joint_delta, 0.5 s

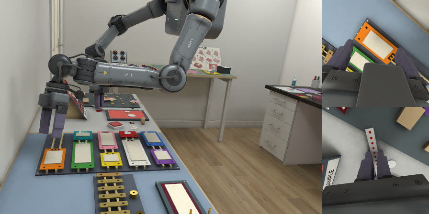R joints 60 40 -100 95 -61 -23 12, 383 -204 839, -3 3 -100, -78 -63 0, 13. L joints 19 16 -6 80 1 -91 26, 567 390 927, 13 30 -95, 45 -87 -21, 94. Torso joints 637. Base. Camera 475 1273 1276, -27 -92 -27, -96 25 10

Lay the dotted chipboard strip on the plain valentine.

R524518520559451499556496 B500500500
